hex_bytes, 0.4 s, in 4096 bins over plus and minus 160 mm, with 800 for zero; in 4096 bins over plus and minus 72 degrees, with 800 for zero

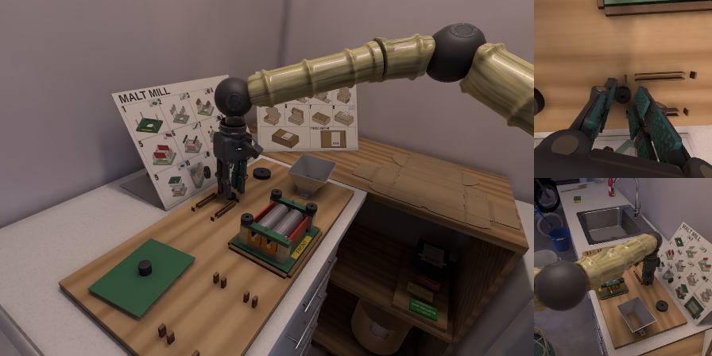R -59 397 636, 0 100 -1, -78 0 -62, 28. Base. Camera 1363, 4 50 87, 100 -9 0

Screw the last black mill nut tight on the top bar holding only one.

7FA7FF8B2800800800BED800800800
